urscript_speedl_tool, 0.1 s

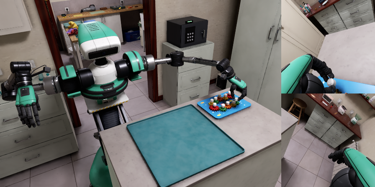R -494 517 708, -1 100 0, 34 0 -94, 96, tips 15 -12 123, 21 106 124, 4 106 125, -13 107 122, -28 104 102. L 525 697 1015, 1 100 0, -89 1 45, 13, tips 15 -31 124, 24 -59 126, 6 -60 126, -10 -41 58, -22 -41 52. Base. Camera 1665, -4 52 85, 100 7 0

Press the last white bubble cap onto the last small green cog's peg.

speedl(in_tool([0.000, 0.000, 0.000, 0.00, 0.00, 0.00]), a=5) # right
rq_move(0) # right
set_thumb([0.000, 0.000, 0.000]) # right
set_index([0.000, 0.000, 0.000]) # right
set_middle([0.000, 0.000, 0.000]) # right
set_ring([0.000, 0.000, 0.000]) # right
set_little([0.000, 0.000, 0.000]) # right
speedl(in_tool([-0.160, -0.004, 0.036, 0.00, 0.01, -0.13]), a=5) # left
rq_move(255) # left
set_thumb([0.000, 0.000, 0.000]) # left
set_index([0.000, 0.000, 0.000]) # left
set_middle([0.000, 0.000, 0.000]) # left
set_ring([0.000, 0.000, 0.000]) # left
set_little([0.000, 0.000, 0.000]) # left
set_base([0.000, 0.000, 0.00])
